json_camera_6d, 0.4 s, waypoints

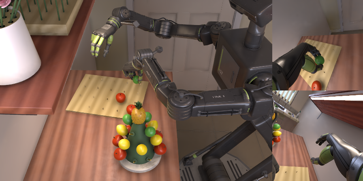R -158 -162 1276, -28 94 18, -43 4 -90, 58, tips 15 10 124, 23 83 126, 6 83 126, -10 41 66, -22 39 59. L -1 -59 1403, 10 72 69, 63 49 -60, 29, tips 15 -21 124, 24 -66 126, 6 -65 125, -10 -40 58, -21 -40 52. Base. Camera 1015, -2 -75 -66
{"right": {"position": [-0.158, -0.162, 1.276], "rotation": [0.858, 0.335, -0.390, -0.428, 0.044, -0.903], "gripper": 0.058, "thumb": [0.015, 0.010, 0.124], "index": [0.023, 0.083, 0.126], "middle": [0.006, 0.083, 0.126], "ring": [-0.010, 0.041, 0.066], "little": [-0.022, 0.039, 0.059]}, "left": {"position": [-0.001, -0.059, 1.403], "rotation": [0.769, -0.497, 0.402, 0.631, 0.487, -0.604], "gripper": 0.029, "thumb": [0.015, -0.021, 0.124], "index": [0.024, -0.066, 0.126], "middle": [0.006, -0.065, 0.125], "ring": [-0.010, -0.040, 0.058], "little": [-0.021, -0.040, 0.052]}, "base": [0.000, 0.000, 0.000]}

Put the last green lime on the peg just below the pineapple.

{"right": {"position": [-0.158, -0.162, 1.276], "rotation": [0.858, 0.334, -0.391, -0.428, 0.044, -0.903], "gripper": 0.059, "thumb": [0.015, 0.010, 0.124], "index": [0.023, 0.083, 0.126], "middle": [0.006, 0.084, 0.126], "ring": [-0.010, 0.041, 0.065], "little": [-0.021, 0.039, 0.059]}, "left": {"position": [-0.033, -0.029, 1.312], "rotation": [0.660, -0.656, 0.365, 0.710, 0.388, -0.587], "gripper": 0.015, "thumb": [0.017, -0.040, 0.120], "index": [0.022, -0.055, 0.123], "middle": [0.006, -0.058, 0.122], "ring": [-0.011, -0.042, 0.056], "little": [-0.021, -0.041, 0.051]}, "base": [0.000, 0.000, 0.000]}
